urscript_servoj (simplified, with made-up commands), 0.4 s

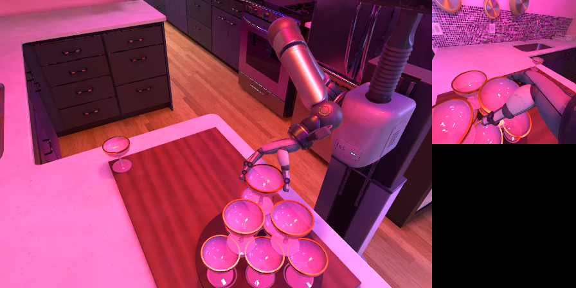R joints 148 20 58 115 81 73 -16, 509 11 1141, 59 38 -71, 54 -84 0, 81, tips 13 -9 103, 18 90 104, 3 80 106, -10 76 102. Torso joints 750. Base. Camera 869 309 1623, -47 -62 -63, -80 60 0
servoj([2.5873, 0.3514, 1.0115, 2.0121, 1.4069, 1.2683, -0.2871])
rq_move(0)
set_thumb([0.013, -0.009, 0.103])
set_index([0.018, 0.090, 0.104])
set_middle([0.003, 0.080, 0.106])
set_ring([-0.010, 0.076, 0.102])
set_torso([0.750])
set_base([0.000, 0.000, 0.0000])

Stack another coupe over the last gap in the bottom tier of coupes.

servoj([2.5503, 0.3183, 0.9906, 2.0196, 1.3631, 1.2527, -0.2252])
rq_move(45)
set_thumb([0.011, 0.021, 0.106])
set_index([0.015, 0.068, 0.108])
set_middle([0.005, 0.064, 0.104])
set_ring([-0.010, 0.075, 0.102])
set_base([0.000, 0.000, -0.0001])
